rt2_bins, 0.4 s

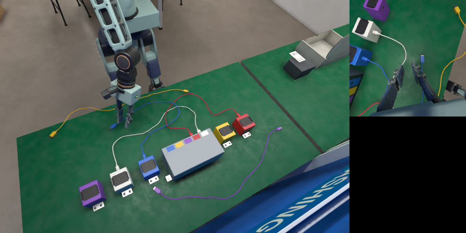R 524 -191 82, 20 -30 -93, -83 -56 0, 27. Base. Camera 941 -195 764, -44 26 -86, 44 90 5

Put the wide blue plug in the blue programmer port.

0 97 122 125 128 128 80 205 128 128 128
